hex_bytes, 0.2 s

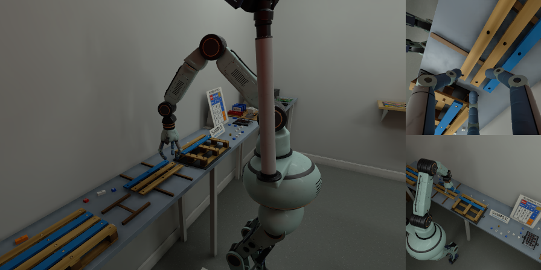R -171 537 1082, 1 100 0, -85 1 52, 51, tips 0 -34 147, 29 17 146, -29 17 147. Base. Camera 1433, -1 37 93, 100 2 0

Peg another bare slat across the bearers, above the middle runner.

A0E7D78BD7E9803800A30800800800800800800800800800800800800
